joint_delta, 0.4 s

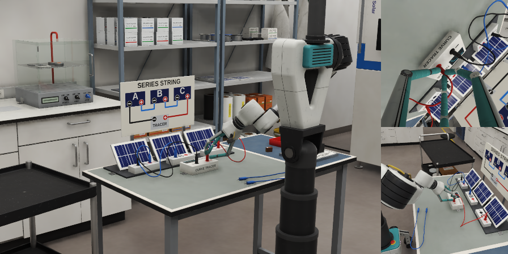R joints 72 55 -122 119 -1 -54 99, 579 -177 76, 69 11 -71, 70 16 70, 10, tips 0 -18 199, 6 3 198, -9 4 199. Torso joints 466. Base. Camera -960 1460 687, 69 -69 -22, -70 -71 1

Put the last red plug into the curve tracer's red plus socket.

R502501501504501496498498t500500500i498504498m502503499 B500500500
